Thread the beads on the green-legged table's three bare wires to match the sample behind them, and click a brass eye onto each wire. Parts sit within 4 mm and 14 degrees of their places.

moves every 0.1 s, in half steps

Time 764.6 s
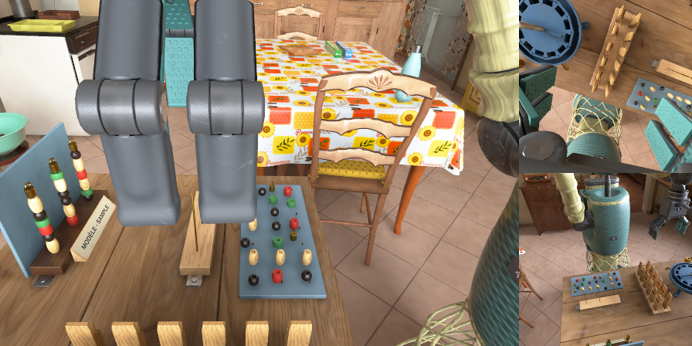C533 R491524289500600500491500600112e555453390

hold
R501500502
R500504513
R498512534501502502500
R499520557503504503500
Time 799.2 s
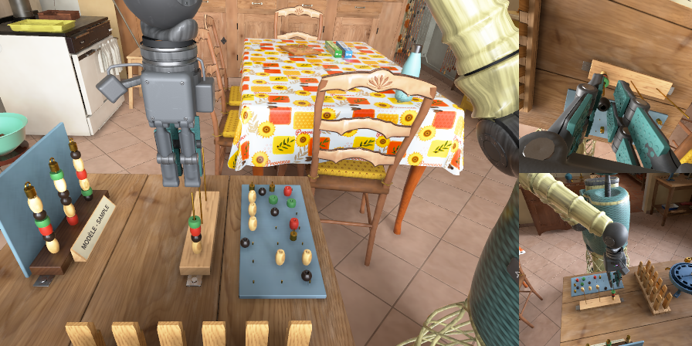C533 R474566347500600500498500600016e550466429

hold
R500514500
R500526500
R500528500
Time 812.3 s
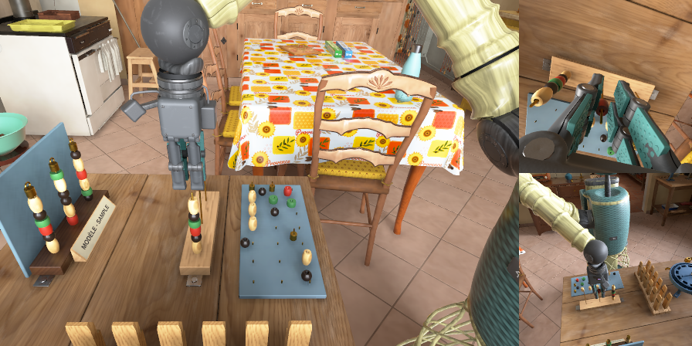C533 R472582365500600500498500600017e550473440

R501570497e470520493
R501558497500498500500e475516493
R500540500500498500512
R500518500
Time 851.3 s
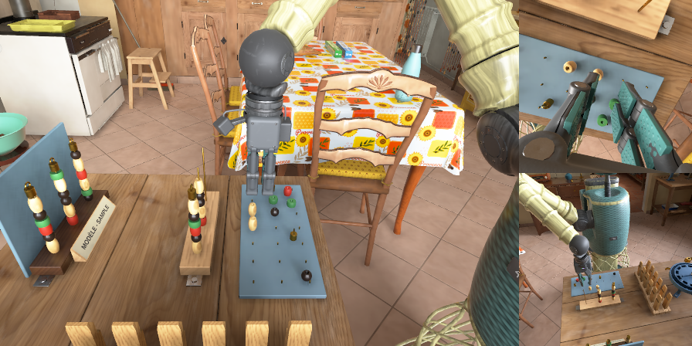C533 R504593382500600499498501600028e571469455

R530536547e521516533
R515520527
hold
hold
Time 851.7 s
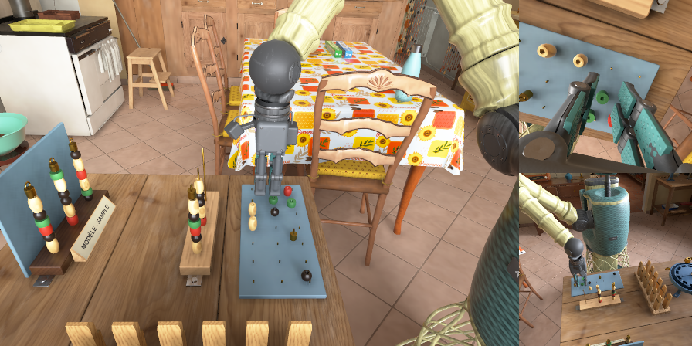C533 R506597387500600500498500600028e574472460

hold
R500512500
R500524500
R499530498
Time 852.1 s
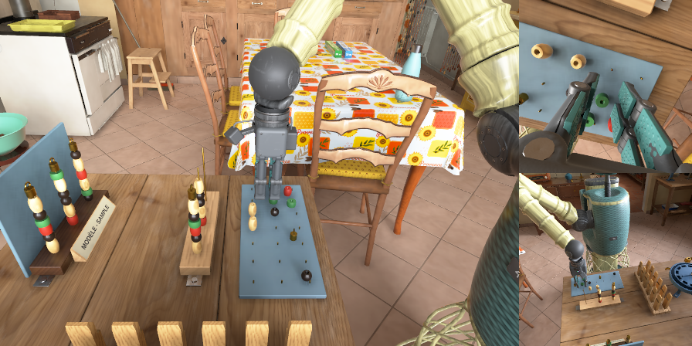C533 R506600387500600500498500600028e572472459

R499528498
R502522499e485508499
R502514499
hold
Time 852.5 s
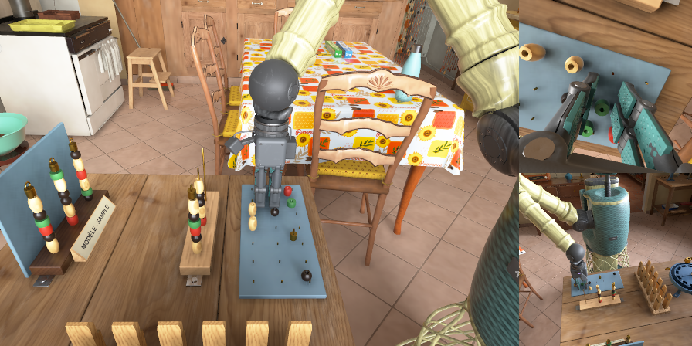C533 R507605387500600500498500600028e569473458

hold
R499498498500500500487
hold
hold
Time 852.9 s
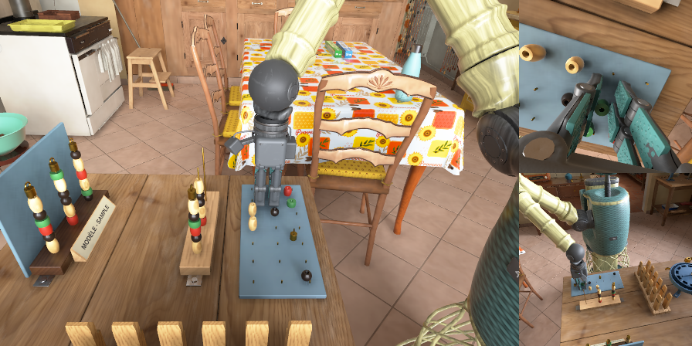C533 R506604387500600500498500600019e569473458

R500500500500500500492
hold
hold
R499474498500500500504
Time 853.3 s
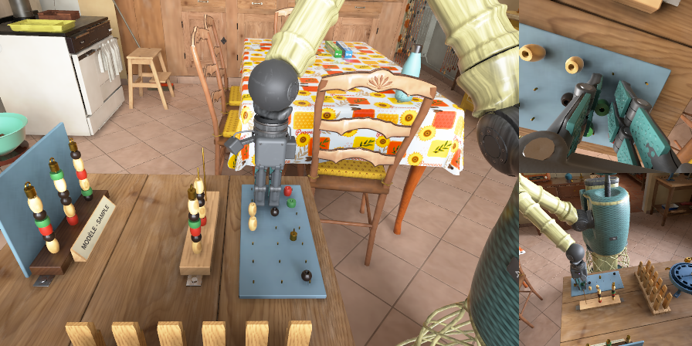C533 R507604387500600500498500600019e569473458

R497444497
R481418487e530486501
R463410476e514486491
R447412467e496484476
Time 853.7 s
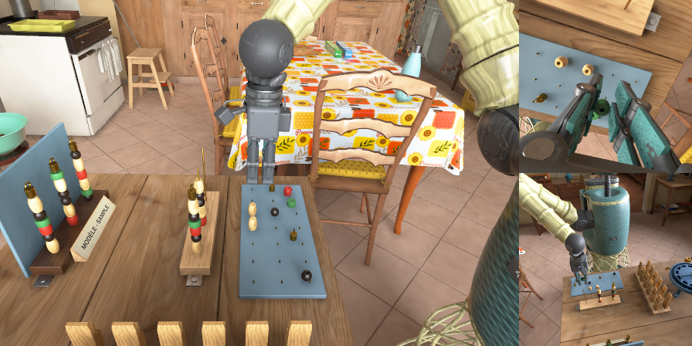C533 R501587383500600500498500600019e574470458

R441416460e483482468
R435420454e472484459
R428430452e464486453
R421442450e455490445
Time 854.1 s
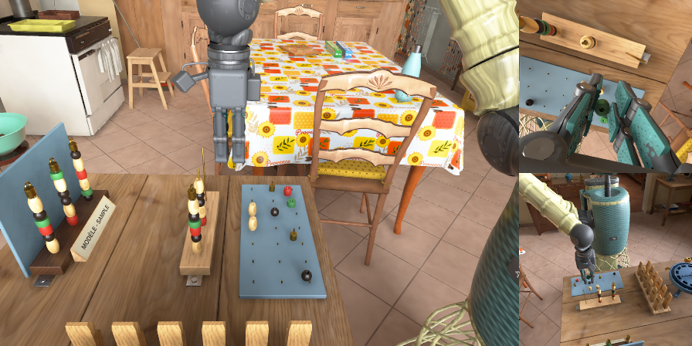C533 R486570374500600500498500600019e569466450

R418454449e447492441
R428474454e447498448
R443492461e455504458
R468502479e474504477
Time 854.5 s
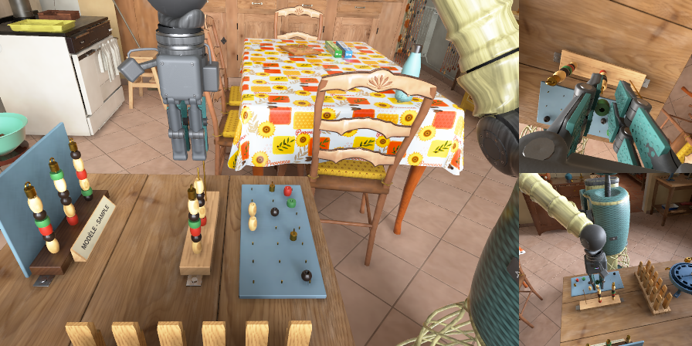C533 R472565365501600500498500600019e559465438

R489502493e491502492
Re501500502
hold
R500502500
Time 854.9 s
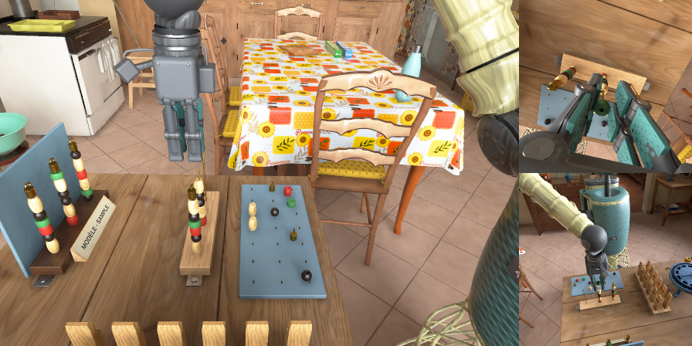C533 R472566365500600499498501600019e558466438

R500514500
R502524499
R502528499
R500524500
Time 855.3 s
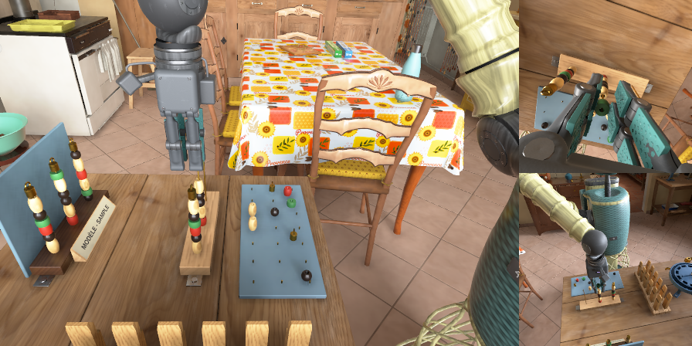C533 R472570365500600500498500600019e556466437

R500516500
R500514500
R500516500e492506502
R499518498e490508503
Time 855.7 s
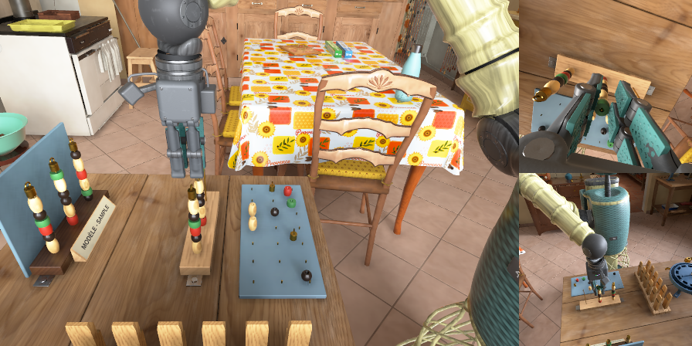C533 R472574365500600500498500600019e555467437

R500514500
R502510499500500500510
hold
hold
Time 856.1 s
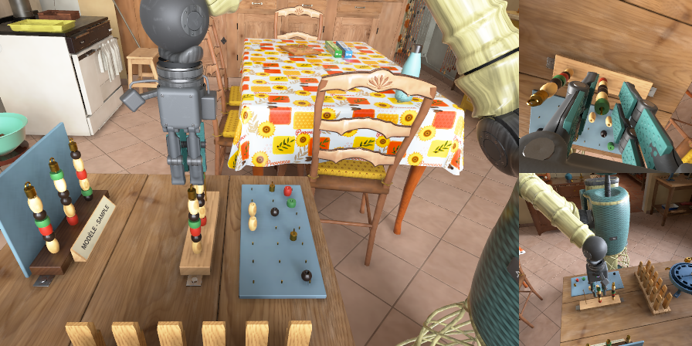C533 R472576365500600500498500600029e554468437

hold
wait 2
R521498500
R546496500
R573496498500504500500e543480516
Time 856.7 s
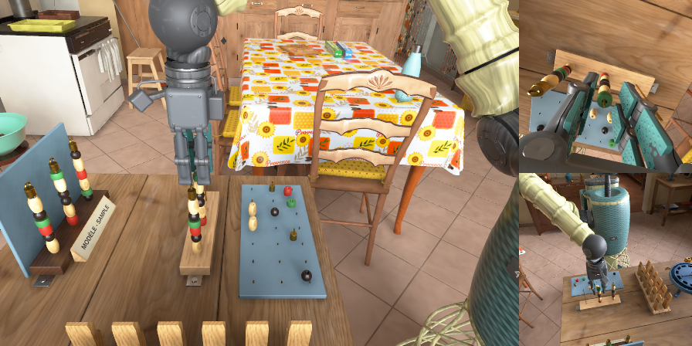C533 R477576365500600500498500600029e557466438

R588502493500510500500e548476512
R586516479502522499500e541470489
R579528464502532499500e526466464
R569538455500538500500e516464445
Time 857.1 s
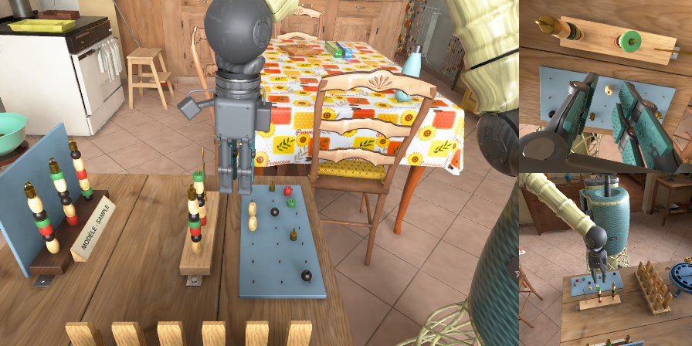C533 R494579361500600500513500599029e565460436

R564540452499538498500
R561542449499540498500
R558544446500540500500
R557546444500538500500e498470410
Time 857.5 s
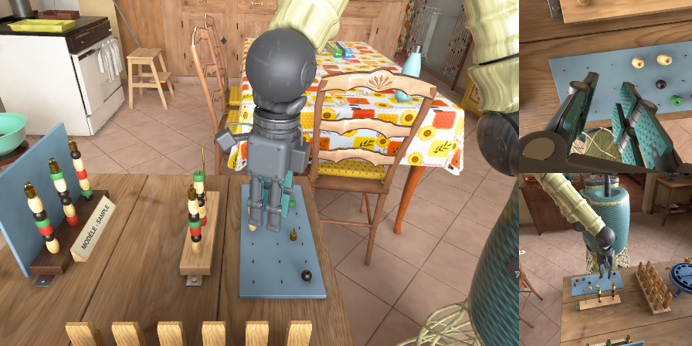C533 R508588350500600501541500591029e567452418

R554544445497536499500
R544538454497532499500
R533528466500524500500
R517514480500512500500
